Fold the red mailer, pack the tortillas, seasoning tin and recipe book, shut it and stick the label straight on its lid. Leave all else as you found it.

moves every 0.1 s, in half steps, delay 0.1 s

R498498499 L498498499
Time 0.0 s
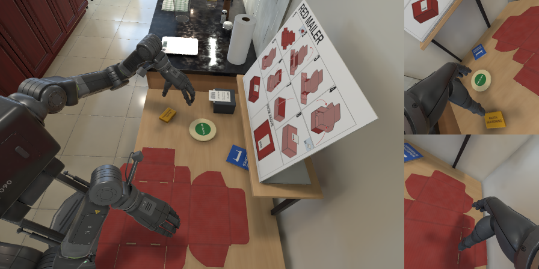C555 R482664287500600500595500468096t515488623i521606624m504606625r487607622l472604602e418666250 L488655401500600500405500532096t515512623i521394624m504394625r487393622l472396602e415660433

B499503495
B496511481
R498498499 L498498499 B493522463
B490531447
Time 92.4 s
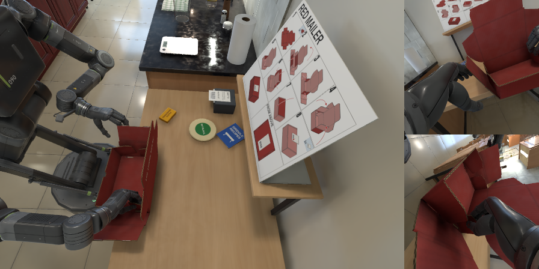C555 R454696302553585506502492600000t516542623i519554625m503553625r488552620l472552609e356661283 L423685375549582470413548490077t515499624i521407626m504407626r488407622l472406607e388667467

R498502504t503516494i501486494 L500504441484468482500e474526396
R495512502 L501502450487472485500e474518412
R492522503t502520492i498485493r500498499 L499500462490478489500e470516431
R492522503t502523489i498483492m500495497 L500500480494488493500e476512461
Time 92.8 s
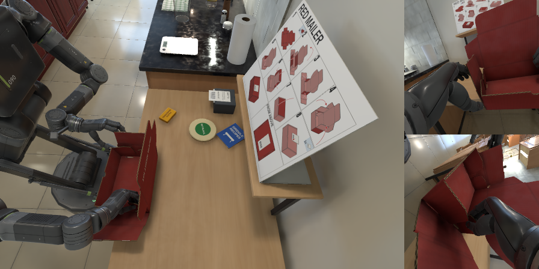C555 R453696302553585506502491600000t517541623i522554625m504553625r488551620l472552609e355662283 L424686364563573475423555467078t515499624i521407626m504407626r488407622l472406607e383673448

Rt503526487i498481491m500494497 L501500494
hold
Ri496482491 Li501501500
R499514502i499480490r501497499
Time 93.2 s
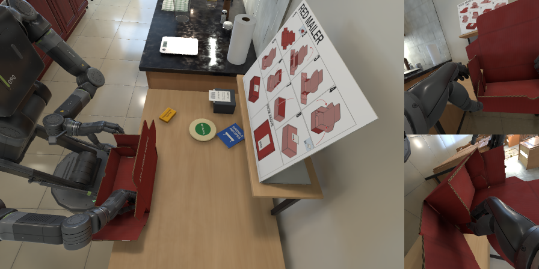C555 R453697303554584506502491600000t515542623i520555625m503553624r488551620l472552609e354662283 L424686362566571476425556464078t515499624i520407626m504407626r488407622l472406607e380674443

Lt500498500i501501500m500501500r500501500l500501501
Rt505527486i499479489 L507500499503506499500t500496500i501501500
L512502497503512497500t500489501i500505501m500503500r500503500l500503501
Rr500496498 L517502497504518495500t501478499i500511500m500506499r500503500
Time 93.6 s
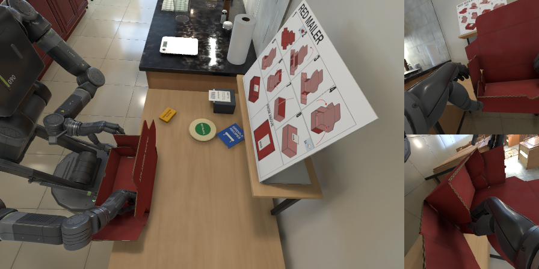C555 R453697302554584506502491600000t515542623i520555625m503553624r488551620l472552609e355662283 L424686362565571475425557466074t515497624i521408625m504408626r488407622l472406608e381674443

Ri500478489m501493496 L520504496502522495500t501472497i500515500m500509499r500504500l500502501
R501504503 L522504495504524495500t501479497r500506500l500504501
R504494502 L520504494504522495500t500495499i500505500m500502500
R504492502 L516502494510516498500t500505501i501500500m500499500r500502500
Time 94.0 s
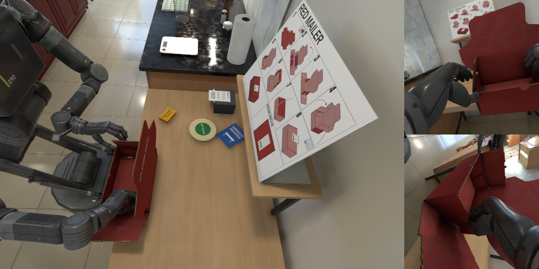C555 R453697303553584506502491600000t515542623i520555625m504553624r488551620l472552609e355662283 L428686361564570467423560479040t516472623i520419626m504417625r488413622l472411609e384672449

L510502492516508498500t499510502i501500500m500501501r500504500l500503500
Rt503523489i500479490m501495498r500498499 L507502490524506500500t499516502i501496500m500499501r500499500l500499500e520484485
Rt504526486i500477488m501494497 L507504485531508503500t499509501i501501500m500503501r500504500l500503500e524480476
L507504485537508506500t500509500i501497500m500499500r500499500l500499500e523478473
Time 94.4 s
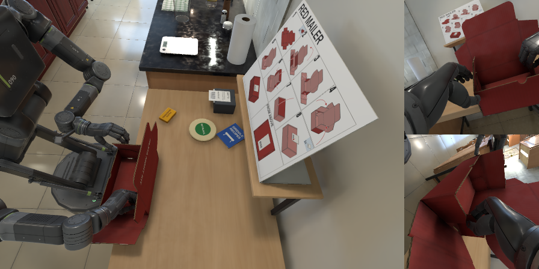C555 R453696302553585506502492600000t516542623i520555625m504552624r488549619l472552609e355662283 L430687359562573472423563491053t515485625i520417625m504416626r488415622l472413609e387670450

Rt503527486m500495497r500501501 L505504485540508509500i502498500
L504504486539508511500e508488468
L504504486539508511500t500500499i502500500m500501500r500501500l500501500e498496466
L504506486538506513500i502501500m500501500r500501500e498496462
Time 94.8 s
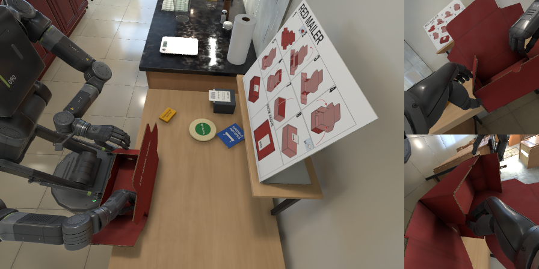C555 R453696302553585506503492600000t517542623i520556625m504551624r488550620l472552609e355662283 L431688357557581489419558510061t515490625i520415625m504416626r488415622l472413609e391666445

Rt501526487r501499500 L501508487539504515500t500499500
L503508488538502517500i502502500
L503508488536502516500i502502500
L502508490533502515500
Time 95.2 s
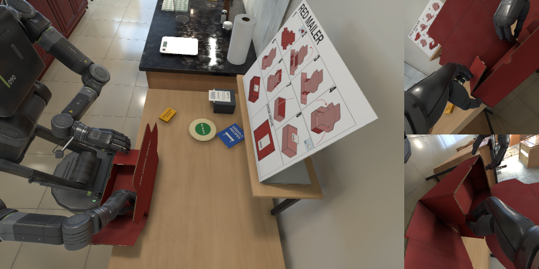C555 R453696302553585506503492600000t517542623i520556625m504551624r489549620l472552609e355662283 L431689355549587509415546525059t515489624i520415625m504417626r488416622l472414609e391665438

L501508494527502512500t500502500i502501501m500499500r500499500l500498500
L500508500518504508500
L498506505511506505500i502501501m500498500r500498500
L498506510506510505500t500503500i502499500m500497500r500496500l501498500
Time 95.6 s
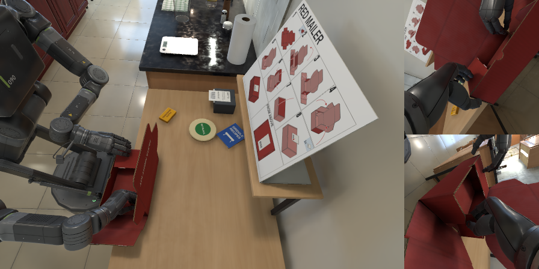C555 R453696302553585506503492600000t516542623i520556625m504552624r489549620l472552609e355662283 L431690354544587521413536533061t515491624i521414626m504416626r488415622l472412609e392662432

L497504512506512505500t500502500r500498500
L498506514506518505500t500504500i502497500m500496500r500496500l501498499
L498506514506526501500i501498500l500498499e519492540
L502506516505534498500
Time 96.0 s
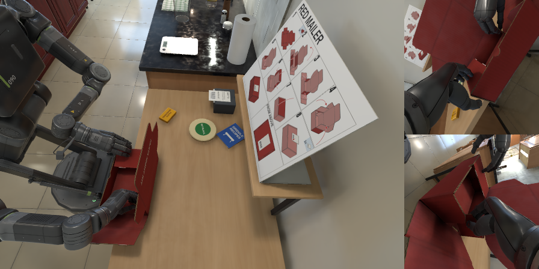C555 R453696302553585506502492600000t516542623i520556625m504552624r489549620l472552609e355662283 L431690356545587520416533543068t515494624i522410625m504412626r488412622l473411609e394662435

Rt500526487i499476487m500496498 L506506516503538493500t500499500i500502500m500501500r500501500l499498500
L509506515501540492500t500496500i499503500
L510508511499542488500t501488500i499507501m500503500r500503500l499500500
Ri498477488m501496498 L511508509497540488500t501477498i499512500m500506499
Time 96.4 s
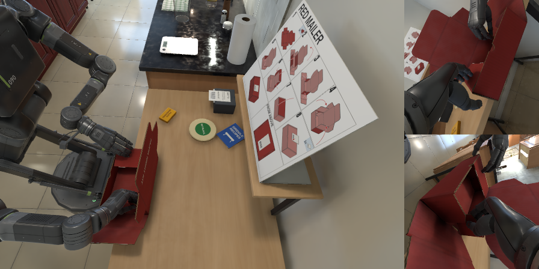C555 R453696302553585506502491600000t516542623i522555625m504552624r489550620l472552609e355662283 L433691357554584509432537563067t515493624i521410625m504412626r488412622l472411609e398660447

L513508510497540488500t502472496i500517500m500509499r500503500l500503500e516476562
Rr500498499 L513506510496540489500t499507500i501503500m500502500l500500499e517472560
Rt500524489 L513508510496540489500t500514501i501503500m500500501r500504500l500501500e514472557
Rt498516493i499481491m500498499r500498499 L515508507495542496500t500518501l500502500
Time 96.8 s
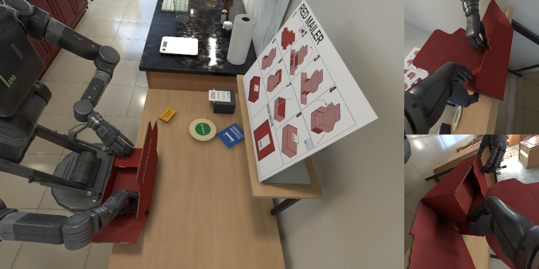C555 R453696302553585506502491600000t516542623i520555625m504552624r488550620l472552609e355662283 L435692358561579491455544578047t515479624i520417626m504418625r488415622l472413609e401655459

Rt499519492i499480491m500497499 L515510505495542502500t500504500i501500500m500502500r500501500
Rt500523489i498479489m500496498r500498499 L516510503494542508500t500493500i501502500r500505500l500507500
Rt500527487i497478489r500497499 L517512501495540511500t500489499i501503500r500505500
L515514500498536510500t500491499
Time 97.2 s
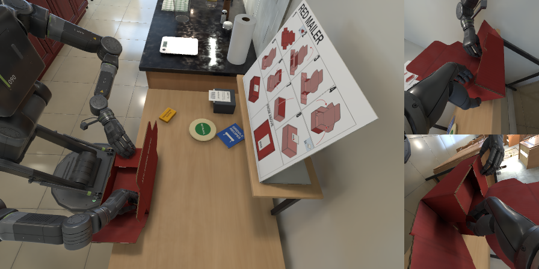C555 R453696302553585506502491600000t516541623i522554625m504552625r488550620l472552609e355662283 L438693357555578471478547585053t515486624i520416625m504419625r488419622l472418609e403650469

Rr501497498 L513518501502530510500
Rt500526487r501496498 L505524502509520509500t500498500
L503526503515512507500t500497500i500506500m500503500r500503500l500503500
L499526502523512504500t500497500
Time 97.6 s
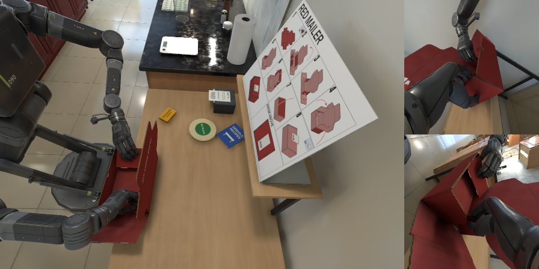C555 R453696302553585506502491600000t516542623i521555625m504552625r488550620l472552609e355662283 L440697357544582464491544589046t515479624i521417625m504419625r488422622l472420609e407643470

L498524504529516504500
L500520504533520504500t500497500i500505500m500504500l500502500
L501518507538520504500t500495500i500505500l500502500
L501518507538520504500t500494499i500506499m500504499r500502500l500502500
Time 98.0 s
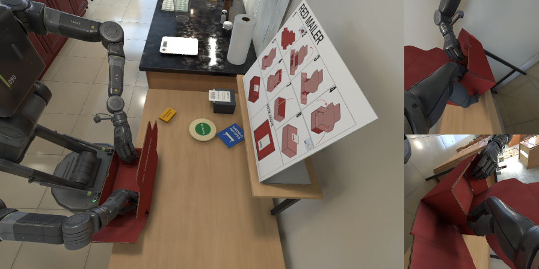C555 R453696302553585506502491600000t516542623i521555625m504552625r488550620l472552609e355662283 L439701357539588474499529596040t515476624i521421625m504422625r488424622l472423609e414628462

L501516507536522503500t500493499i500507499m500505499l500503500
L501512507523518504500t500493498i500507499m500505499r500502500l500503500
L501506507507512503500t501493499i500507500m500504500r500502500l500503500
L499502508489504506500t501494499i500507500m500504500l500503500
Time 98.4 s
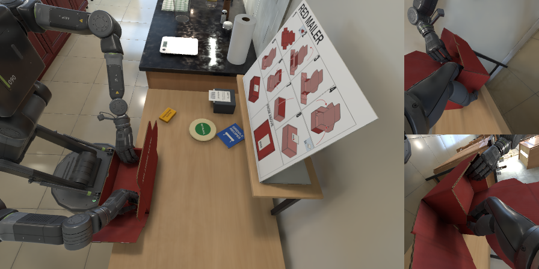C555 R453696302553585506502491600000t516542623i521555625m504553625r488550620l472552609e355661283 L440704359535593489512507599028t515469623i521426625m504427625r488426622l472427609e417609445

Rt499525488i498477488r501494497 L499500508478502505500t501494499i500508499m500504500r500502499
R501498503 L497500507476500505500t501492498i500509499m500504500r500502499l500503500
L498498504479500502500t501490497i500510498m500505499r500502500l500503500
Rt499524489i498479489 L497498501487500501500t501489497i500510498r500501500
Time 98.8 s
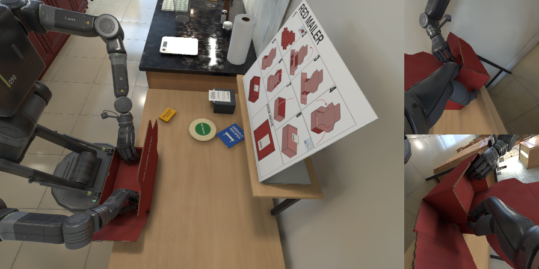C555 R453696303553585506502492600000t515541623i522554625m504553625r488550621l472552609e355662283 L440705360531592477514520597022t516466622i521428625m504430625r488429621l472430609e417616454

Rt498516493i498483492m500499499r500495497 Lt501487496i500511497m500506498r500501500l501502500
Lt501486495r500502500
Rt499520491i499482491m500498499r501494497 Lt502485495i500512497m500507498l500502500
Rt499517493i498484492m500499500r501495497 Lr500502500l500501500
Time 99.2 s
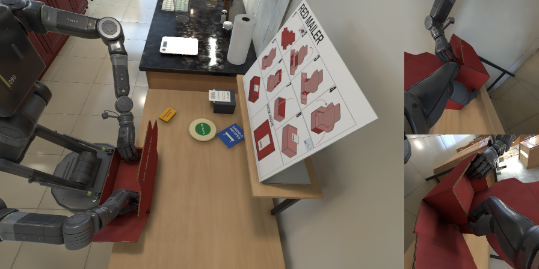C555 R453696302553585506502491600000t515541623i521554625m504553624r488550620l472552609e355661283 L440705359531591473514523596019t515464622i521430625m504431625r488430621l473433609e416621458

Lt502484494i500512497r500502500
Rt500518492i502482491m501498499 Lt502483494i499513497m501507498r500502500l500501500
Rt502522491i503480490m501497499 Lr500502500
Rt501517494i503482492m500499500 Lr500502500
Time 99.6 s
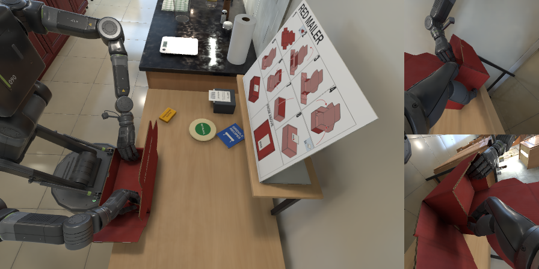C555 R453696302552585506502492600000t513540623i517553624m504553625r488550620l472552609e355662283 L440705359531591473514523596016t516463622i521432625m504433625r488433621l472434609e416621458

Ri502483492 Lt502482493i500512497m500506498r500502500l500501500
Rt500517493i500484493
Rt500520492m500498499 Lm500506498r500502500l500501500
Rt500523490i498483492m501494496
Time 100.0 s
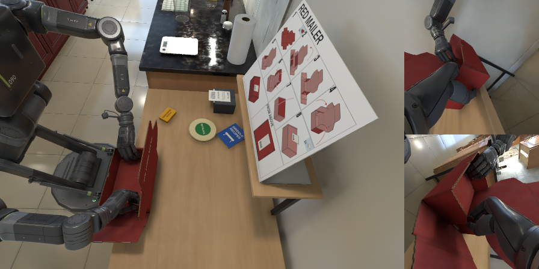C555 R453696302553585506502492600000t515540624i522553625m504553625r488550620l472552609e355661283 L440705360531591474514523596014t516463622i521433625m504434624r488434621l472435609e416621458

Rt501526488i497482491m501493496r501495497
Ri498481490 Lr500502499
Rt500519492i502482491m500496497 L499498502
Rt501522490i501481490m500495497
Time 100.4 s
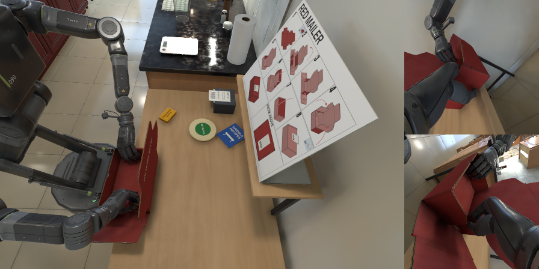C555 R453696302553585506502492600000t514541624i519554625m505552624r488550619l472552609e355661283 L440705359531591474514523596013t516463622i521434625m504435624r488435621l472435609e416621457

Rt501525488i499480490m500494497
Rt500520491i500483492m500496498r501496498
Rt500521491
hold
Ri503481491 L495496502t502481492i499511497r500501500l500502500
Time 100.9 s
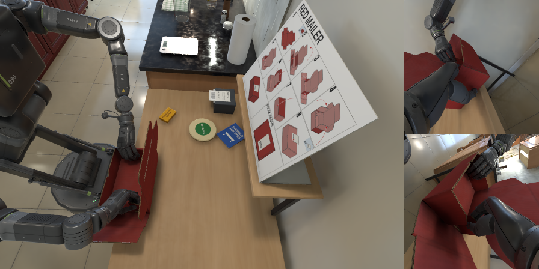C555 R453696302552585506502492600000t514540623i517553624m504552624r489550620l472552609e355661283 L440705359531591474514523596013t516462622i521434625m504435624r488436621l472435609e416621457

Rt502524489i503479489m501495497
Rt503527487i502478488m501494497r500495497
Rt502526488i500480490
Rt500518493i500485493m500497498r500496498
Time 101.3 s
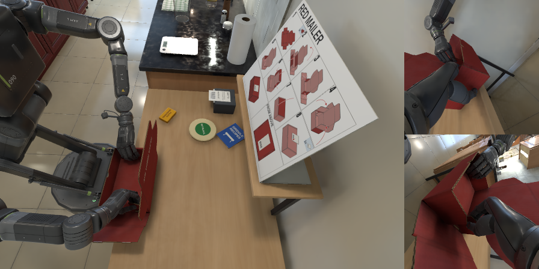C555 R453696302553585506502492600000t515540624i520553624m505552624r488550619l472552609e355661283 L439705360531591474513523596013t515462622i520435625m504436624r488436621l472436609e416621458

Ri499486493
R498498505t501523490i498484492m500496498r501495497 L498496505500500500500
R498500519t501527487i497483491m500495497 L498496514507500499500t503479491i500511497m500505499r500501500l501501500
R499498530t500521491i500484492m500496498 L497496525515502500500t503481492i500510497
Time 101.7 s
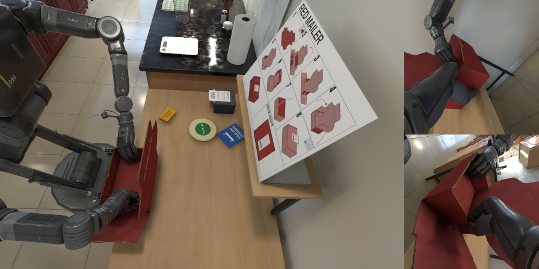C555 R453696303553585506502492600000t515540624i519553624m505552624r488550619l472552609e355661283 L439705360531592475513522597012t515462622i520435625m504436624r488436621l472437609e416620458

R500498535t500518493i501484493m500497499r500496498 L499498530518502499500i500511497l501502500
R498496530t500510496i502490496m500498499r500498499 L500498529515500500500m500506498r500502500
R497494516500502500500t500502500i500498500m500499500r500499500 L498498519511498500500t502481492i500512496
R498490505500504500500t499501500i495501500m500501500r500501500l500501500 Lr500502500l500501500
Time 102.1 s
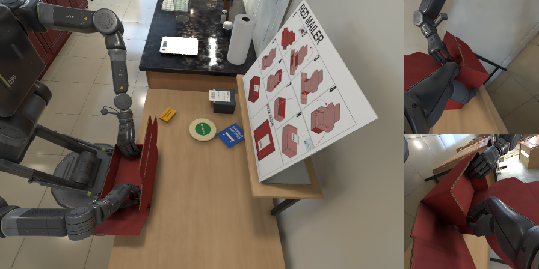C555 R453696308553585506502492600000t515539624i524553625m504552624r488550619l472552609e355663284 L439704365531594484514512598011t516461622i521435625m504437624r488437621l473438609e417611454

R499486497500508500500t499500500i498501500m500502500r500502500l500502500 Li500511497r500502500
R499478493t500502499i499500499m500500499r500500499l500501500
R499472493502504501500t500501499i499500500m500501500r501500500l500501500
R499462493t500499499i499503500m500503500r500502500l500503500 Li499510497m500504499r500502499l500501500
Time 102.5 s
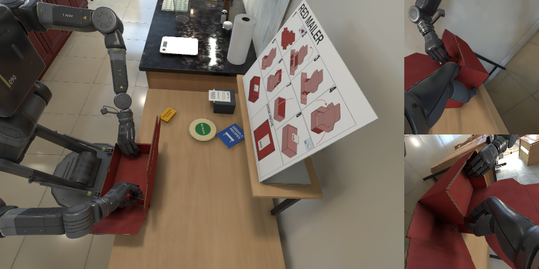C555 R453694308552585504506492599002t515537624i520554625m504553624r488552619l472553609e354663283 L439705366531594486513510599006t516459622i521437624m504438624r488439621l473439609e417609453

R501458494501502498500t500492499i500510500m500511500r500509500l499511500
R499446493500504500500t500496499i500505500m500505500r500507500l500508500
R494428489503510503500t500491500i501508500m500509501r500512501l500511500
R489418482506518507500t500496501i501504501m500504501r500506502
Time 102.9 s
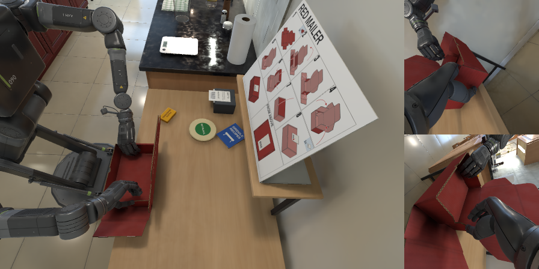C555 R453685306552585503508491599014t515532623i519561625m504561624r488560620l472562609e355660281 L439705366531594486513510599005t516457621i521438624m504439624r488440621l473440609e417609453

R481434478510528511500t500493501i501507501m500508501r500508501l501509500
R476456476513534515500t500497500i501504500m500504500r500504501l501505500
R474472475513538515500t501495500i501505500m500506500r500505500l500506500
R474474475513538515500t501498500i500502500m500502500r500502500l500502500 Lt501484493i500510497m500505499
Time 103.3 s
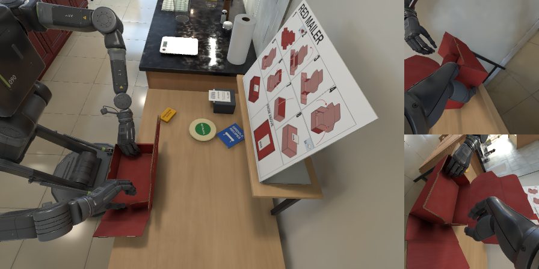C555 R450674301545589500528485595027t514526624i521568625m504568625r488569622l473571609e352656277 L439705366531594486513510599004t516457621i521438624m504439624r488440621l473440609e417609453

R474476475512538517500t500495500i500505500m500505500r500504500l500504500
R475476473514538517500r500504500l500503500 L499498502
R475478473515538516500t500495500i500505500m500505500r500505500l500505500 Li499511497l500501500
R475478469516536514500
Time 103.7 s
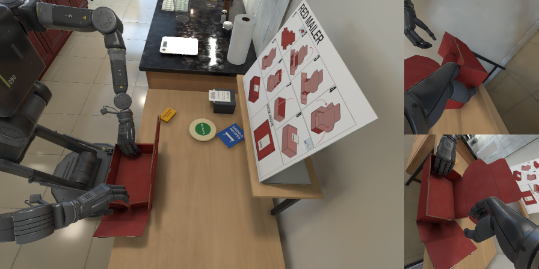C555 R445670295535594498553482583037t515521624i521573625m504573625r488573622l472575610e346653274 L439705366531594486513510599004t516458621i521438624m504439625r488440621l473440609e417609453

R475480462516536514500t500496500i500504500m500503500r500504500l500504500
R475482454516538514500t500496500i500504500m500503500r500503500l500503500
R476488441517538512500t500496500i500504500m500503500r500504500l500504500
R478498422518534508500t500497500i500503500m500503500
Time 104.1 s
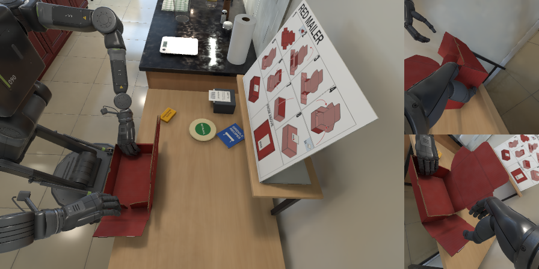C555 R440667287526597501574479564046t515517624i521577625m504577625r488578622l472580610e340652272 L439705366531594486513510599004t516458622i520438625m504439625r488440621l473440609e417609453

R482512400523532504500t500497500i500503500m500503500r500503500l500503500
R485532397522528499500t500496500i500503500m500504500r500503500l500503500
R489564418518524495500t500496500i500503500m500504500r500504500l500504500
R491588448513520491500i500503500 Lt500483493m501505498l500502499
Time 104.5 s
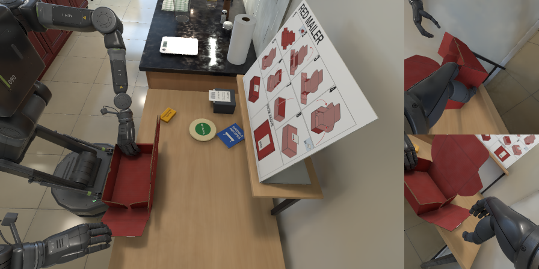C555 R437670269525596510586473544054t515513624i521581625m504581625r488581622l472584610e336653273 L439705366531594486513510599004t516458622i520438625m504439625r488440621l473440609e417609453

R495592478509514491500t500497500i500503500m500503500r500503500l500502500
R497572497503508493500
R498538504m500501500
R498512504
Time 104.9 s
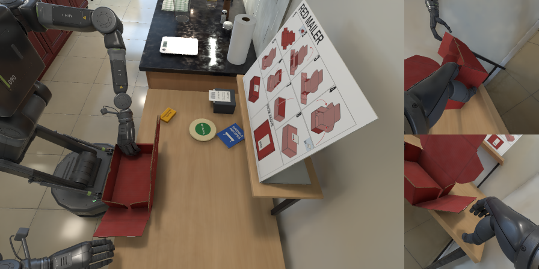C555 R436687264531594513587466535060t514509624i521584625m504584625r488585622l472587610e333662280 L439705366531594486513510599004t516458622i520438625m504439625r488440621l473441609e417609453

hold
Lt500482492i500512496m500506498l501500500
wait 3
R497492503
hold
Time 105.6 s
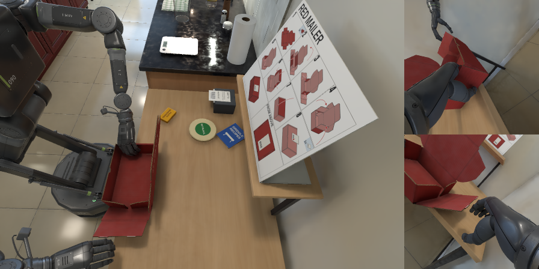C555 R436688264531594513587466535060t515509624i521584625m504584625r488585622l472587610e333663281 L439705366531594486513510599004t516458622i521438625m504440625r488440621l473441609e417609453

hold
R497496501
hold
hold
R507504519506496501500 Ll499500500
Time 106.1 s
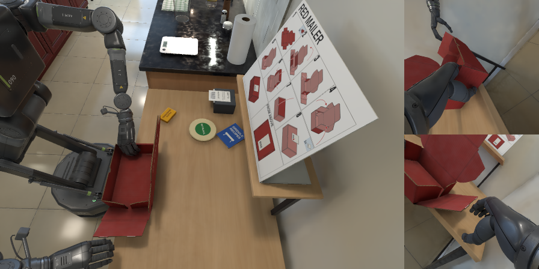C555 R436687264531594513587466535060t515509624i521584625m504584625r488585622l472587610e333662280 L439705366531594486513510599004t516458622i521438625m504440625r488440621l473441609e417609453

R517510536510492502500
R522504554510482502500
R522488563505472502500
R520470568500464500500
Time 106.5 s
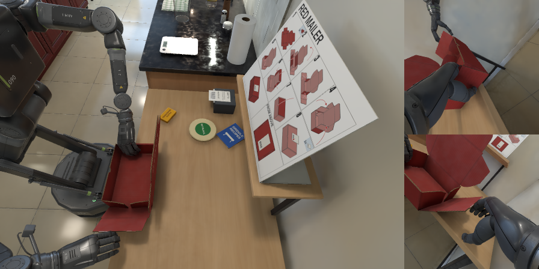C555 R438688270529594519586465538060t515509624i521584625m504584625r488585622l472587610e336663281 L439705366531594486513510599004t516458622i521438625m504440625r488440621l472440609e417609453

R517460569495460498500
R514466570494458495500
R513478567494458493500
R511492562493462490500
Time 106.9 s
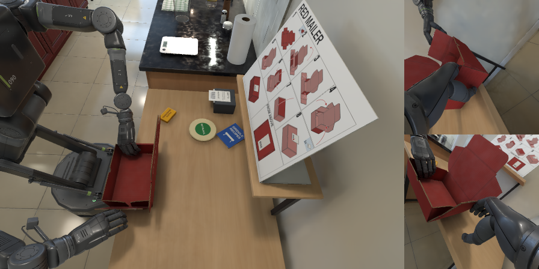C555 R442682285524594525570466563060t515509624i521584625m504584625r488585622l472587610e343661279 L439705366531594486513510599004t516458622i521438625m504440625r488440621l472440609e417609453

R509498557492468483500
R506504549490474474500
R502508540489480466500i501500500 Lm500507497r500500501l500501500
R499512530490484463500
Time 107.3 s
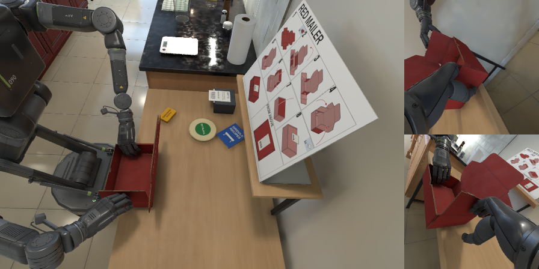C555 R444682295531592525550462577060t515509624i521584625m504584625r488585622l472587610e348662282 L439705366531594486513510599004t516458622i521438625m504440625r488440621l472440609e417609453

R499514526491488461500t500502500i501499500m500498500r500498500l501498500 Lr500501500
R497520525494492460500t501506500i500499500 Lt501478489i500513495r500503499l501501500
R496526524498494460500t501513499i500495500m500497500r500496500l500497500 Lt502475487i500515495m501508496r500504499
R497536521507492466500t502524497i500489499m500494499 Lt502472485i499517494m501509496l500502500
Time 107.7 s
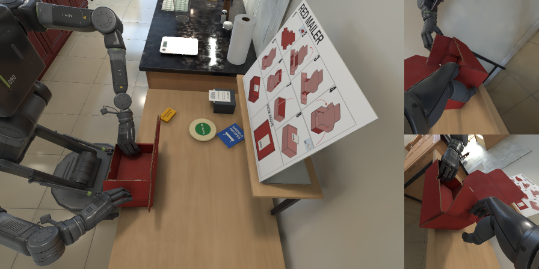C555 R445684300553581524533454582055t515512624i520581625m504583625r488583622l473585610e344669288 L439705366531594486513510599004t516458622i521439625m504440625r487441621l472441609e417609453

R500544520510486474500t501524496i501487499m500492499r500495500l500496500 Lt501479490i499513496m501507497r500502500l500501500
R502546521505476485500t502523494i501483497m500490498r500497500 Lt500482491i499511496m500506497
R503542523494468493500t499488502i502499500m500499501l500500499 Lt501480490i500512496r501502499
R502540521482472501500i501501501m500500501r500497500l500497500 Lt500481491i500511496r501503499
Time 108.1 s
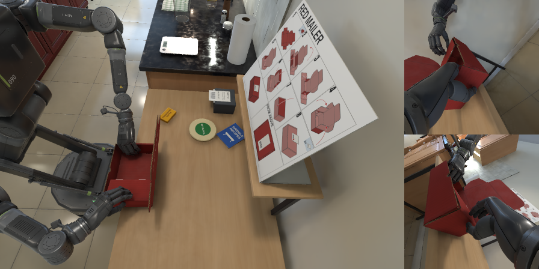C555 R446691304563569534515446583020t516538620i519572624m504573624r488579622l473581610e344674295 L439704366531594486514510599004t516458622i521439625m504440625r487441621l472441609e417609453

R498546519473478506500t499481504i502501501m500499501r500495500l500495500 Lt501479490i500512496
R500540511466484507500t500493502i502495501 Lt501476488i499514495m501507497
R499532502462482507500t500501500i501500500m500501500r500498500l500499500 Lt501478489i499513495r500502499
R500522496460482506500t501506499i500498499m500499500r500496500l500497500 Lt501480490i499512495m501506497
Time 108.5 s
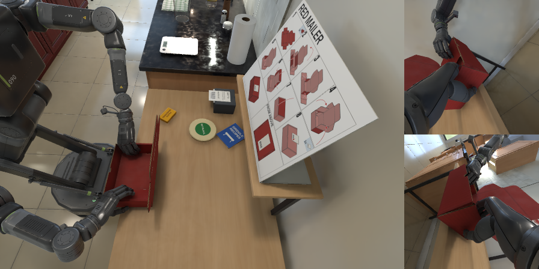C555 R446699307557576531503461592042t515518625i521576626m504574625r488574622l473576609e349672293 L439705366531594486514510599004t516458622i521439625m504440624r488441621l472441609e417609453

R500518496461480504500t501515497i499494498m500497499l500497500 Lt501477488i500514495m500507497r500503499
R499518497461480504500t502524494i499486498m500493499 Lt502474486i500516494m500508496
R501516498465480504500t502524493i500486498m500493498 Lt502472485i500517494m500509496
R501512498479484504500t503522491i500486497m500494498 Lm501510496l500502499
